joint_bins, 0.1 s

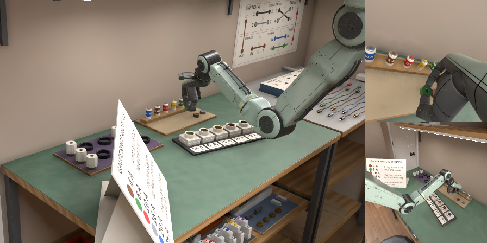R joints 19 26 90 -15 -81 22, 693 -241 62, 1 0 -100, 73 -68 1, 10, tips 22 35 129, 24 75 130, 8 54 76, -13 52 68. Torso joints 664. Base. Camera -130 1282 723, 45 -81 -38, -86 -51 8

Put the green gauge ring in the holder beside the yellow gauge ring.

125 119 145 126 119 129 0 128 128 128 128 128 128 128 128 128 128 128 128 128 128 128 128
